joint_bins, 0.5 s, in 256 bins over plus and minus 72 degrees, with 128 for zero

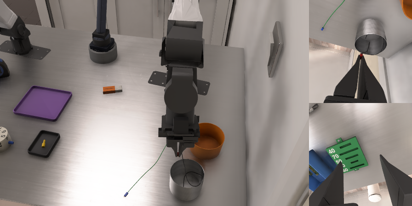R joints 0 22 76 79 90 3, 397 -297 127, 4 0 -100, 6 100 0, 75. L joints -13 9 98 49 92 3, 425 388 115, 41 13 -90, -28 96 1, 4. Camera 871 476 701, -69 -22 -69, -31 95 0

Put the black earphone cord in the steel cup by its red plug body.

128 128 128 128 128 128 255 131 125 132 128 129 130 0
